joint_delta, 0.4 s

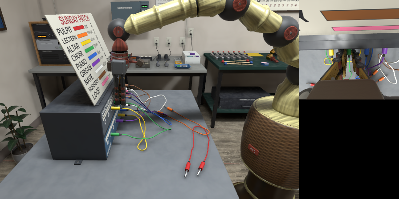R joints 13 43 11 53 -1 70 5, 793 -183 153, 5 -2 -100, -31 -95 1, 12. Torso joints 183. Base. Camera 894 553 494, -27 -87 -42, -95 30 -1

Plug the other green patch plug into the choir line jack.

R500492504507499485500515 B500500500
